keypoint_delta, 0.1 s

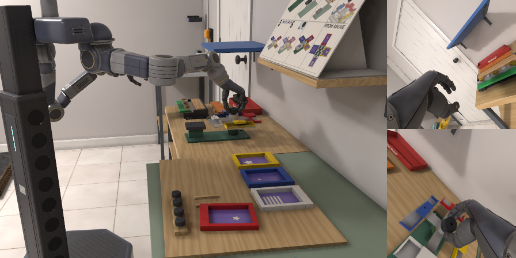R 155 402 1503, 0 100 0, 93 0 36, 31, tips 14 26 124, 24 72 125, 6 72 125, -10 43 56, -22 42 51. L -274 356 1942, 50 77 40, -70 63 -35, 27, tips 15 -26 124, 24 -68 125, 6 -68 125, -10 -40 66, -22 -39 60. Base. Camera 517, -1 31 95, 100 2 0

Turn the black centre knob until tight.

R502500500511500520488500480t502511498i499494499m500496499r500500500l501500500 L500500500503497502497503498t500500500i500500500m500500500r500500500l500500500 B500500500
